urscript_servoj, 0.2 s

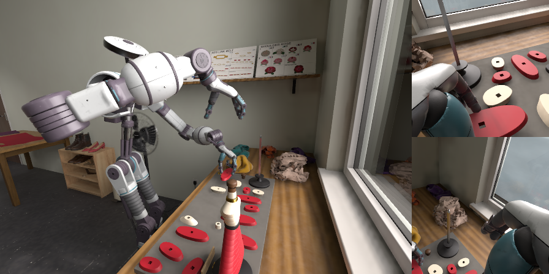R joints 76 74 -48 116 -88 68 -148, 598 -301 1269, -10 33 -94, 97 26 -1, 119, tips 21 -14 152, 30 130 154, 6 130 155. L joints 39 34 -51 109 35 -58 48, 601 -16 871, -10 -38 -92, -97 26 0, 30, tips 22 -23 153, 21 -94 154, 9 -54 80. Torso joints 554. Base. Camera 639 -1113 1378, -14 96 -25, 99 14 -4
servoj([1.3209, 1.2872, -0.8368, 2.0231, -1.5387, 1.1950, -2.5843]) # right
rq_move(0) # right
set_thumb([0.021, -0.014, 0.152]) # right
set_index([0.030, 0.130, 0.154]) # right
set_middle([0.006, 0.130, 0.155]) # right
servoj([0.6867, 0.5939, -0.8931, 1.9089, 0.6149, -1.0130, 0.8456]) # left
rq_move(190) # left
set_thumb([0.022, -0.023, 0.153]) # left
set_index([0.021, -0.094, 0.154]) # left
set_middle([0.009, -0.054, 0.080]) # left
set_torso([0.554])
set_base([0.000, 0.000, 0.0000])

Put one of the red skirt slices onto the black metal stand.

servoj([0.6827, 0.6017, -0.8352, 1.9886, 0.5493, -1.1247, 0.9756]) # left
rq_move(221) # left
set_thumb([0.023, -0.041, 0.150]) # left
set_index([0.024, -0.076, 0.152]) # left
set_middle([0.009, -0.055, 0.079]) # left
set_base([0.000, 0.000, 0.0003])
